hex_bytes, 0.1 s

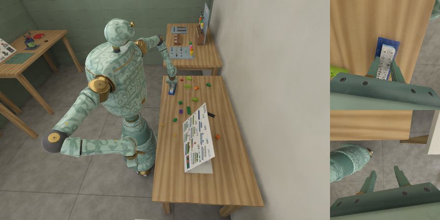R -197 864 362, 0 100 -1, 17 -1 -99, 50. L 41 1042 1236, 0 100 -1, -98 1 22, 31. Base. Camera 1087, -2 74 67, 100 3 0

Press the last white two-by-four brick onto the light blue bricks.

8008008008008008008BA800800800800800800FD2800800800
